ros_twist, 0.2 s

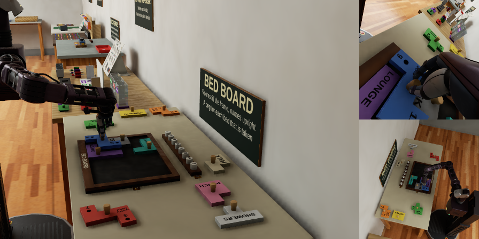R 404 -290 75, 0 0 -100, -3 100 0, 11, tips 13 30 105, 19 54 105, 2 53 104, -8 34 56, -18 33 50. Base. Camera 255 -1832 641, 28 91 -32, 95 -30 0

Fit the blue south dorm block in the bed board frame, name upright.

twist: {linear: {x: -0.003, y: 0.000, z: -0.015}, angular: {x: -0.05, y: 0.00, z: -0.04}}
gripper: {position: 0.000}
thumb: {thumb_x: 0.000, thumb_y: 0.000, thumb_z: 0.000}
index: {index_x: 0.000, index_y: 0.000, index_z: 0.000}
middle: {middle_x: 0.000, middle_y: 0.000, middle_z: 0.000}
ring: {ring_x: 0.000, ring_y: 0.000, ring_z: 0.000}
little: {little_x: 0.000, little_y: 0.000, little_z: 0.000}
cmd_vel: {linear: {x: 0.000, y: 0.000}, angular: {z: 0.00}}
